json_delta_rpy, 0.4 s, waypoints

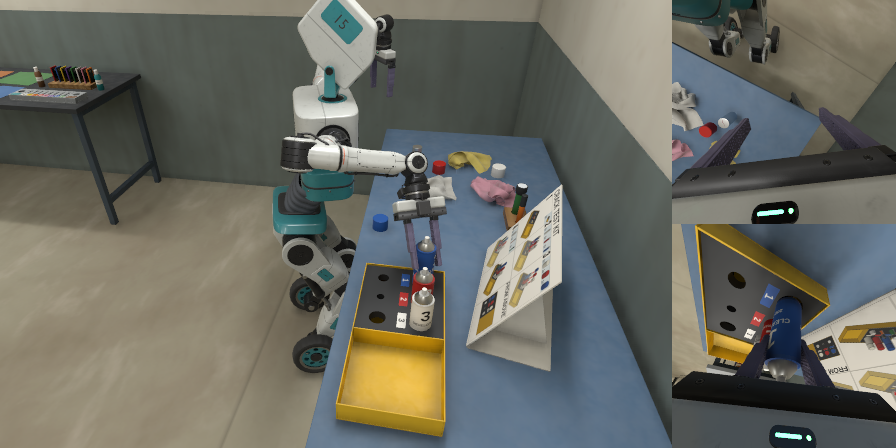R 238 -656 131, 5 -61 -79, 100 8 0, 51. L 314 343 258, 0 0 -100, -31 95 0, 128. Base. Camera -90 -1537 888, 9 82 -57, 99 -12 -1

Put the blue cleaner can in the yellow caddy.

{"right": {"position": {"x": 0.1, "y": 0.8, "z": -9.0}, "rotation": {"roll": -0.1, "pitch": 0.2, "yaw": 0.1}, "grip": 0.32}, "left": {"position": {"x": 0.3, "y": 0.3, "z": 0.0}, "rotation": {"roll": 0.1, "pitch": 0.2, "yaw": 0.9}}}
